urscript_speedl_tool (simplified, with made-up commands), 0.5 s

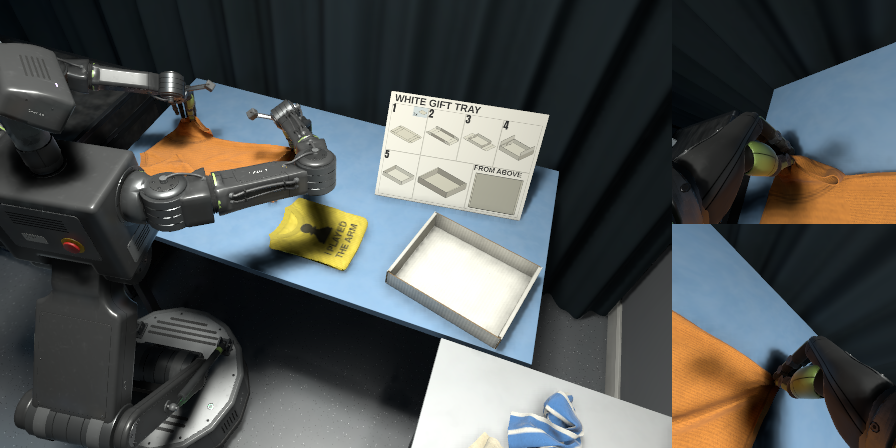R -118 1045 1163, 0 100 -1, 18 1 98, 0, tips 15 44 124, 22 50 125, 5 53 127, -12 47 121, -27 49 109. L -445 1017 1266, -1 100 4, 17 4 -98, 0, tips 15 -40 125, 22 -51 126, 4 -49 125, -12 -47 122, -28 -49 110. Base. Camera 1892, 1 78 63, 100 -1 0

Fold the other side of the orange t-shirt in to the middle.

right: speedl(in_tool([0.001, 0.007, 0.010, 0.00, 0.00, 0.00]), a=5)
right: rq_move(255)
right: set_thumb([0.000, 0.000, 0.000])
right: set_index([0.000, 0.000, 0.000])
right: set_middle([0.000, 0.000, 0.000])
right: set_ring([0.000, 0.000, 0.000])
right: set_little([0.000, 0.000, 0.000])
left: speedl(in_tool([0.017, -0.051, 0.034, 0.00, 0.00, 0.15]), a=5)
left: rq_move(255)
left: set_thumb([0.000, 0.000, 0.000])
left: set_index([0.000, 0.000, 0.000])
left: set_middle([0.000, 0.000, 0.000])
left: set_ring([0.000, 0.000, 0.000])
left: set_little([0.000, 0.000, 0.000])
set_base([0.000, 0.000, 0.000])
